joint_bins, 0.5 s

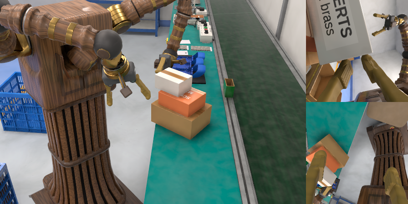R joints 128 15 50 77 -23 -68 -107, 502 -39 296, -15 37 -92, -62 -76 -20, 100. L joints 141 56 -39 134 63 -77 -104, 277 276 184, 58 -82 0, 0 0 100, 18. Torso joints 347. Camera 1164 -498 772, -65 55 -52, 64 77 1

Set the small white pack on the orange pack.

128 128 128 129 128 129 128 255 124 126 150 112 138 133 147 45 129
